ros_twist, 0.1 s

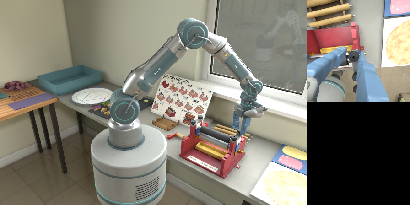R -197 -529 190, 0 0 -100, -100 8 0, 34. Base. Camera -828 380 838, 77 -48 -43, -53 -85 0

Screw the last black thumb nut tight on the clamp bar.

twist: {linear: {x: -0.001, y: -0.032, z: 0.003}, angular: {x: 0.01, y: 0.04, z: 1.90}}
gripper: {position: 0.034}
cmd_vel: {linear: {x: 0.000, y: 0.000}, angular: {z: 0.00}}
